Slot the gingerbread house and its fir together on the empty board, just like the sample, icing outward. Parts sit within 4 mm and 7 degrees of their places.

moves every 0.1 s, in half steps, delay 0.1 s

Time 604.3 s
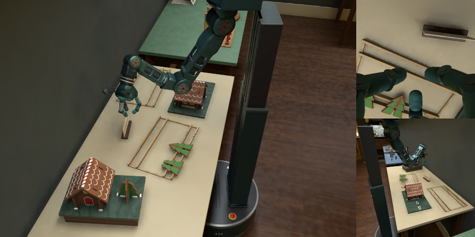C542 R442766556500600500545500589028t500478652i519511652m480511652e503746584

R497502500500500500500
hold
R500500500
hold
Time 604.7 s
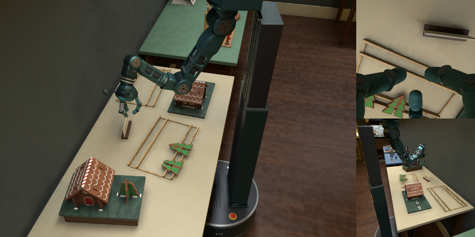C542 R442767555500600500545500589028t500478652i519511652m480511652e503746584

hold
R510510490496496495500t500497500i503501500m498501500 B500500500
R518522478493490491500t500494500i505503500m495503500
R530534461488482484500
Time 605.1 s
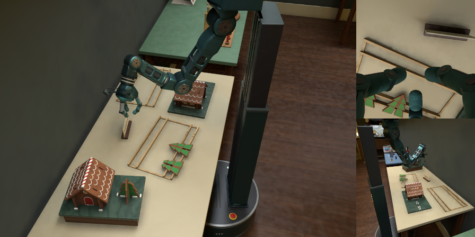C542 R443767555501600499544500590029t500477652i520511652m480511652e503746584

R543544448484478480500
R553552438482474474500
R559556433478470472500
R562558430478470472500
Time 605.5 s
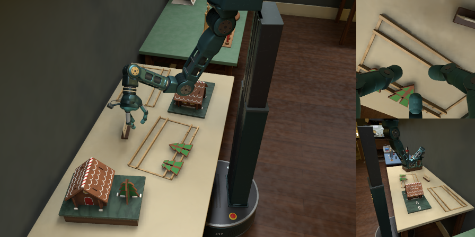C542 R450775546514599491532504595039t500472652i524514652m476514652e505748583

R565558431478472472500
R568556434476472473500
R567556437476474473500
R563554445477476475500
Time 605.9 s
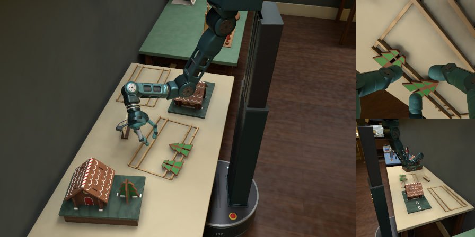C542 R467788529540590481510517598040t500472652i524514652m475514652e507748580

R554552455480478478500
R539544469485484484500
R526532482490490490500
R512516493493496495500
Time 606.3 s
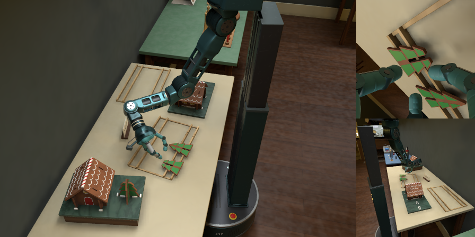C542 R479799519558578477498529596040t500472652i524514652m475514652e504746576

hold
hold
hold
hold
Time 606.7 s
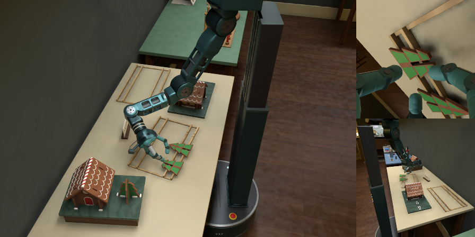C542 R481801518560576476497532595040t500472652i524514652m475514652e503745575

R503512500
R506524498
R508530497
R509532495
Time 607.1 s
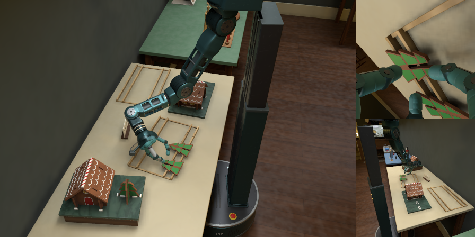C542 R481804518560576476497532595040t500472652i524514652m475514652e503745575

R508530497501500502500
R506526498
R506518498
R508512497
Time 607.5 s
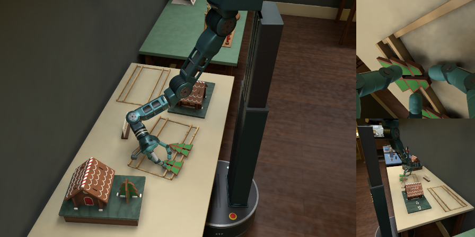C542 R483810517559577476497532595040t500472652i524514652m475514652e502744574

R509506495
R510504497
R510502497
R510502497i502501501
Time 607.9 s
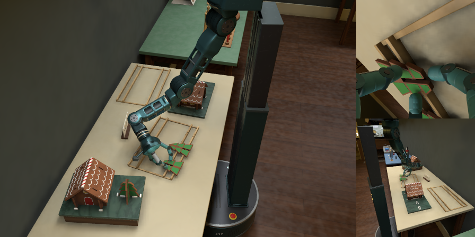C542 R485811516559577476497532595039t500472652i523513652m475514652e503744573

R506498498
R502496499t500502500i500500501m502499500
R500494500t500508500i494497500m507496500
R500492500499500498500t500511500i490494500m510494500
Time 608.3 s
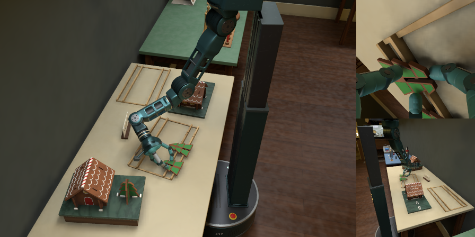C542 R485811516559577476497532595038t500473652i524514653m476514652e505745574

R500492500t500512500i490494500m510494500
R500492500t500503500i499499499m503498499
R503494500t500499499i496498497m504498497
R503494500t500501497i493496495m506496495
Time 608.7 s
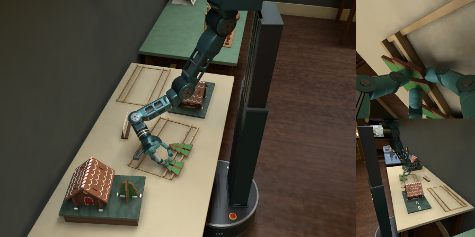C542 R485809516560576476497532595021t500483652i518511653m483510653e505745574

R500494500t500502498
R500494500t500504499i492495497m506496498
R500496500499500498500
R500496500
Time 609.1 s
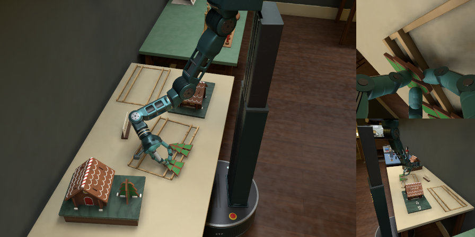C542 R486808516560576476497532595015t500486650i516509651m487508650e506746574

Rt500501500i493496497m505497498
Rt500501500i493496497m505497498
Rm505497498
Rt500501500
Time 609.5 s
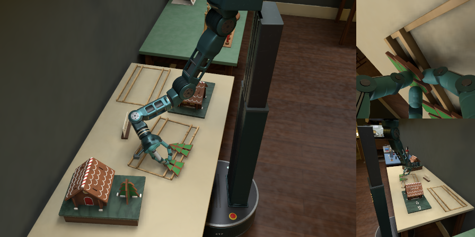C542 R486807516560576476497533595013t500487650i515509652m487507651e506746574

hold
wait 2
R502492499t500503498i489494495m508495496
R503484498500498500500i489493494m509495495
R508474497499498498500t500504498i488493494m509495495
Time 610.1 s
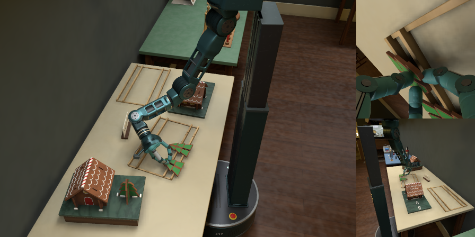C542 R486807516560576476497533595012t500489650i515509652m488507651e506746574

R511466494499500498500
R513460494501500502500
R515460493502500506500
R516460495506500513500
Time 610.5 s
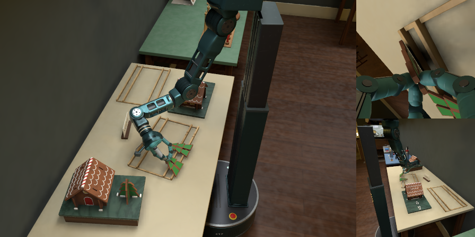C542 R488800515561576476497532595006t500490649i512507650m491505649e510748575

R518460494508500519500
R519460492511500524500
R518462491511500524500
R513468494509500521500
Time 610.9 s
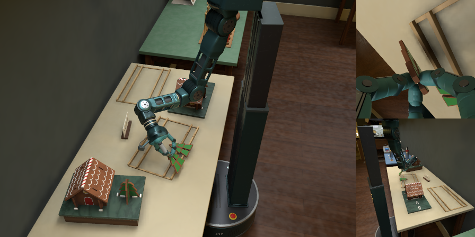C542 R491792513549585481493526596006t500490649i512507650m491505649e517752577

R509476495504500515500
R504488499
R500496500501500502500
R498500501
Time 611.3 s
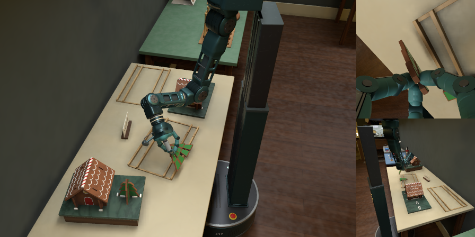C542 R493787512539591484490521597006t500490649i512507650m491505649e521753577

hold
hold
R487496500499496508500
R473492501495490519500
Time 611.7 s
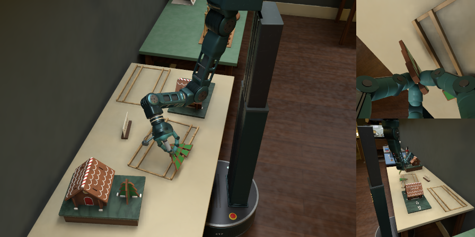C542 R493787513539591485490521597006t500490649i512507650m491505649e521753577

R454486503492484532500
R440484504488480543500
R428484506487476551500
R424486507488474556500
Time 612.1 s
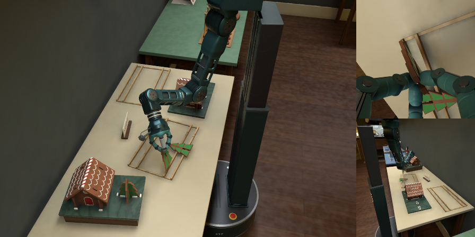C542 R482784513516597481472523593006t500490649i512507650m491505649e519752576

R422488508489474557500
R425490508489474557500
R429492510489476554500
R436494510491478550500
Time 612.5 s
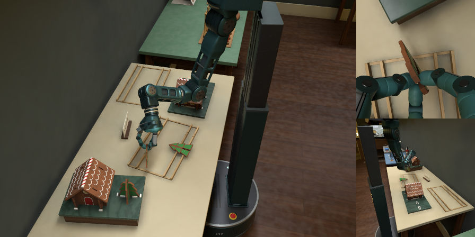C542 R464782514480594472447513584006t500490649i512507650m491505649e519752578

R451496506493484539500
R467496503495488527500
R484498502498494514500
hold
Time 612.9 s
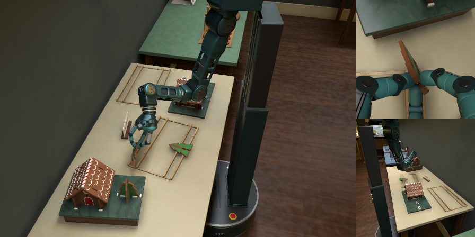C542 R454780515460585465436502577006t500490649i512507650m491505649e520753580

hold
hold
B499500498
R500500500 B495500490
B488500479
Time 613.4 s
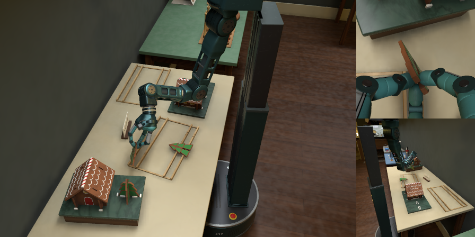C542 R454780516459584465436501577006t500490649i512507650m491505649e520753580

B482500468
B477501459
R504496502 B472501449
B467502442
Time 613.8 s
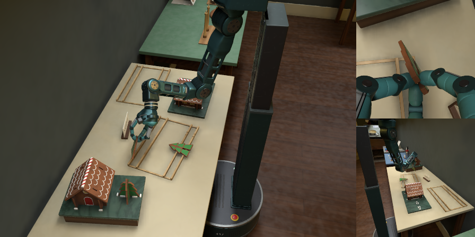C542 R454780528456584469445501583006t500490649i512507650m491505649e526753584

B463502435
R501500502 B460502429
B458503425
B457503421
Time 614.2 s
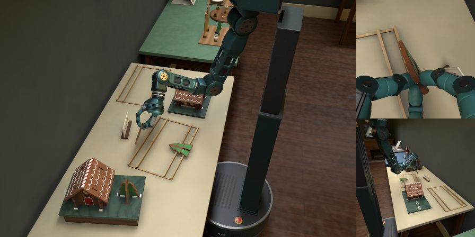C542 R459780549451584479462502593006t500490649i512507650m491505649e540753589

B456503421
B456503421
B457503422
B459503426
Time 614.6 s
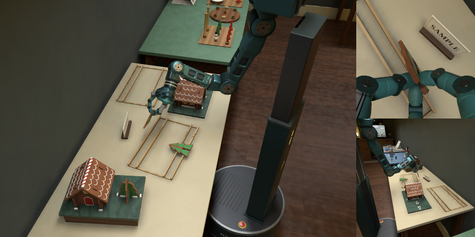C542 R471780573447584491486502599006t500490649i512507650m491505649e559753592

B462503432
B466503438
B470502446
R497502500 B474502456
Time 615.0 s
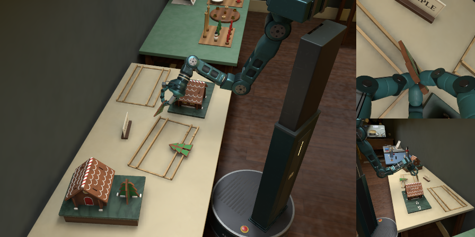C542 R485780590446584502506501600006t500490649i512507650m491505649e575753591

B479501465
B485501474
R497500500 B492501484
R497500500
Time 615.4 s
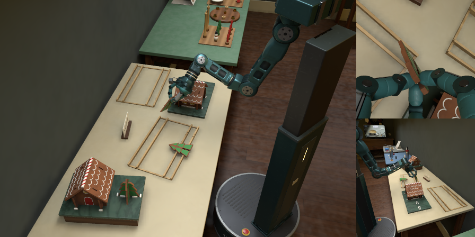C542 R492780596447584507515501599006t500490649i512507650m491505649e584753589

R496502501
hold
hold
hold
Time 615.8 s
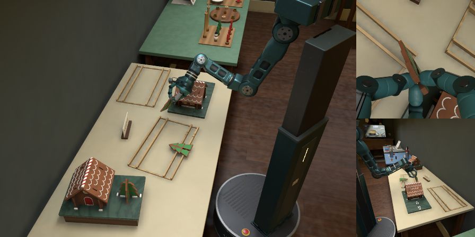C542 R492781597447584507516501599006t500490649i512507650m491505649e585753589

hold
hold
hold
R492504506503494498500
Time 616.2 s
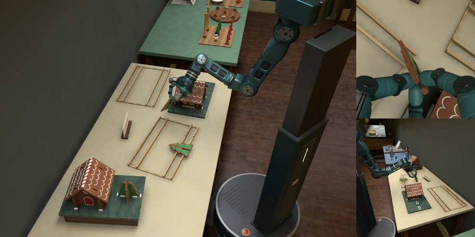C542 R493780597447584508516501599006t500490649i512507650m491505649e585753589

R483508511508484497500
R472512517513474494500
R465516523519464492500
R456518532525456490500
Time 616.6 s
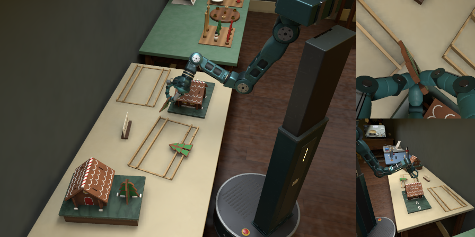C542 R488783599449586506502494600006t500490649i512507650m491505649e580751591

R451518538530448489500
R454514539531444491500
R460510537532442492500
R470504536531442494500
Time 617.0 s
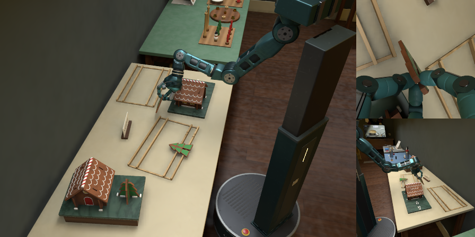C542 R479786608452587506463474589006t500490649i512507650m491505649e563741597

R477498536529442495500
R483494536529442498500
R486490537529440498500
R491486537526440497500
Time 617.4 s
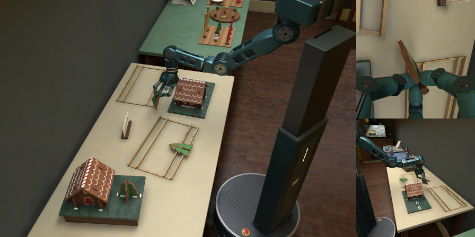C542 R474786614452588504433460563005t500490649i512507650m491505649e552730601

R494482538526440497500
R501480543524440499500
R506476546523438497500
R514474550523438497500
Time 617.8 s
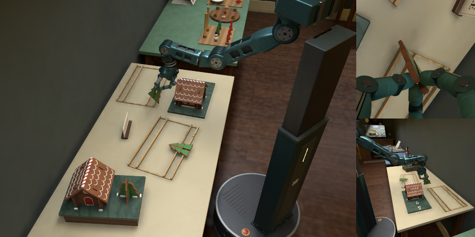C542 R473783623452588500414453519005t500490649i512507650m491505649e547724603

R518472555523438497500
R527472563525440496500
R535472567525440496500
R547476572525440496500
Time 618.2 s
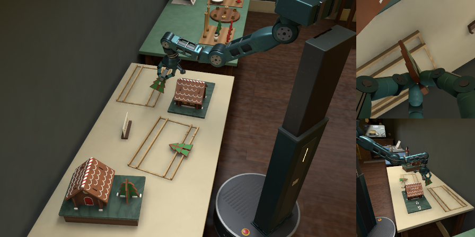C542 R478776637457590493416458465005t500490649i512507650m491505649e547722607

R558478577526440495500
R570482580529440495500
R579488578529442495500
R588496573529444495500
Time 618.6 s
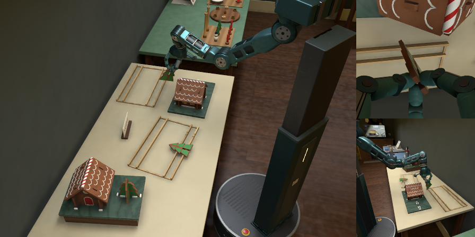C542 R491772654463593494440471426005t500490649i512507650m491505649e555729611

R594504568531444494500
R600514556531444494500
R602524545532444495500
R598534527533444497500
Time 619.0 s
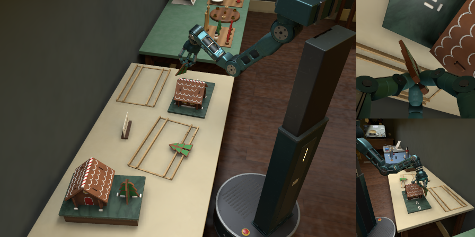C542 R512774667468595500475492403005t500490649i512507650m491505649e570740612

R593542511533446500500
R578546499527452502500
R562544492522460503500
R543536487518470504500
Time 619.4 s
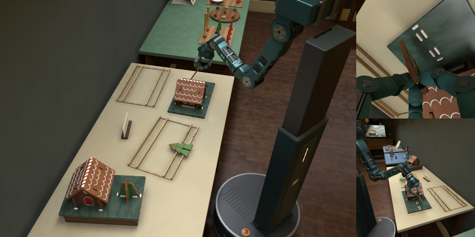C542 R530782670466594508513514402005t500490649i512507650m492505649e591752602

R526528487511480504500
R512516493504490502500
hold
hold
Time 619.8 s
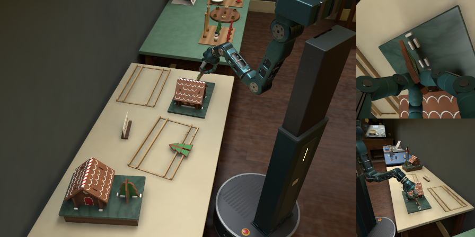C542 R535787668463592511525521405005t500490649i512507650m492505649e599756595

hold
R500502500
R500506500
R500508500
R499510498
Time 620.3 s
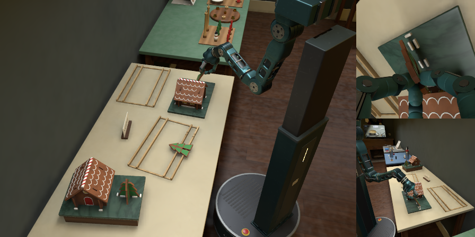C542 R535788668463592510525521405005t500490649i512507650m492505649e599756595

R499510498
R499510498498498501500
R499510498
R500510500
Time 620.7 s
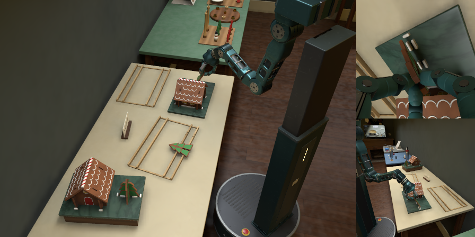C542 R535790668463592510525520405005t500490649i512507650m492505649e600756594

R499512498
R499512498
R499510498
R498510501
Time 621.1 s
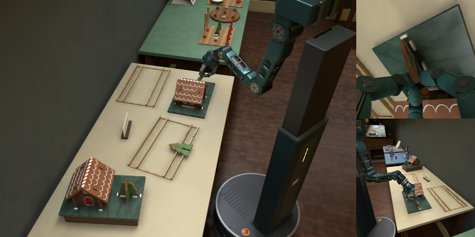C542 R534793667463592509526520405005t500490649i512507650m492505649e600756594

R499508498
R499504496
R500502497497500500500
R501502502493500501500
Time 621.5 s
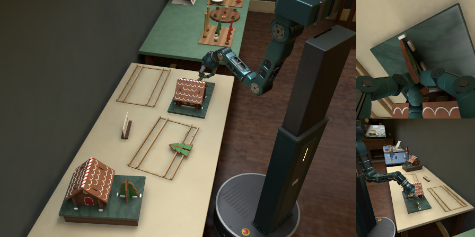C542 R534794667463592509525520405005t500490649i512507650m492505649e600756594

R501502504490500497500
R499500506491500495500
R497500505493500488500
R492496503495500484500
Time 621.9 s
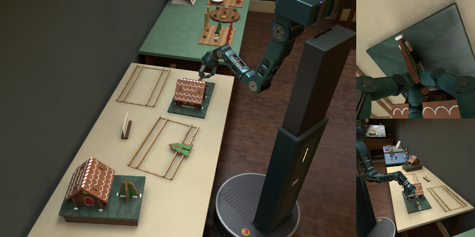C542 R534795668465594503526513404005t500490649i512507650m491505649e598755596

R490496503495500481500
R490496503495500481500
R488498504495500481500
R488498504496500482500
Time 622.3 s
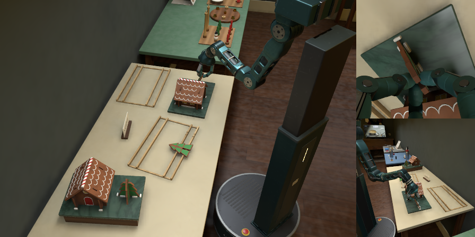C542 R533794668477597500527507404006t500491649i512507651m492505649e593753602

R488498501496500482500
R490500503495500484500
R488500504496500485500
R488498504496500485500
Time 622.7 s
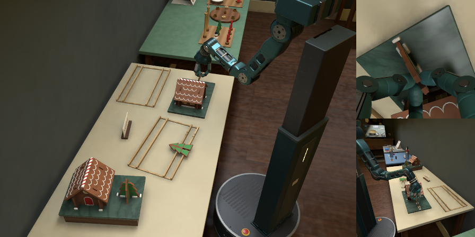C542 R530794669490599497527499404006t500491649i512507651m491505649e586749606

R487500503496500485500
R487502503496500485500
R488502501496500485500
R490500503497500487500
